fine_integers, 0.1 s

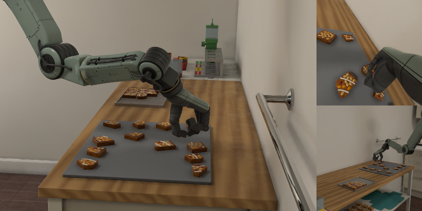R 626 -321 49, 0 0 -100, 94 34 0, 0, tips 22 43 129, 25 65 131, 8 53 90, -13 48 80. Base. Camera 331 -1643 513, 15 95 -26, 99 -15 1
62578,-32057,4893,-18064,-25700,-31,0,2223,4346,12903,2488,6544,13060,802,5264,8966,-1334,4839,7970,0,0,0

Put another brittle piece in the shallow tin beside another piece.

62650,-33961,5380,-18065,-25700,-38,1167,2223,3246,13003,2288,7944,13060,797,5262,8921,-1337,4838,7982,-4,0,1
